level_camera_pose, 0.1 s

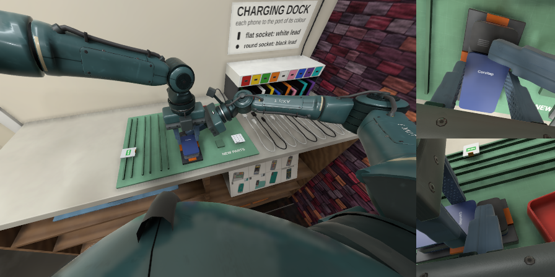R -66 345 350, -87 45 -20, -23 0 97, 0. L -67 341 315, 0 100 0, 96 0 27, 49. Base. Head -15 47. Camera 395, 0 74 68, 100 0 0
R483586338413545480477500597000 L483585329500600500596500527049 B500500500 E500500

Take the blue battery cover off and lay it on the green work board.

R484592337415549479477502597000 L483582329500600500596500527039
